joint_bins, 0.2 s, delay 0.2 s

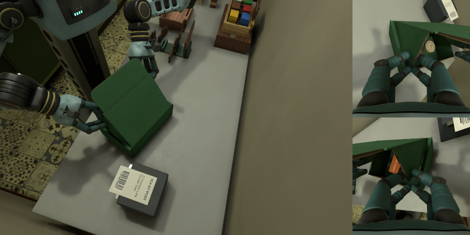R joints -9 53 20 131 -101 79 -72, 434 -263 112, 47 48 -74, 27 -88 -40, 0, tips 19 -8 131, 19 8 131, -19 6 130, -19 -6 130. L joints 70 28 -78 124 -135 74 -3, 432 -63 112, 49 -46 -74, -24 -89 40, 2, tips 19 8 132, 19 -10 131, -19 -7 131, -19 7 131. Torso joints 610. Base. Camera 761 -371 653, -25 43 -87, 79 61 7

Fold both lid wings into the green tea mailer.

128 128 128 128 128 128 128 0 128 128 128 128 128 128 128 128 128 128 128 128 128 128 128 128 128 128 128 69 128 135 128 128 120 128 128 122 128 128 134 128 128 128 128 128
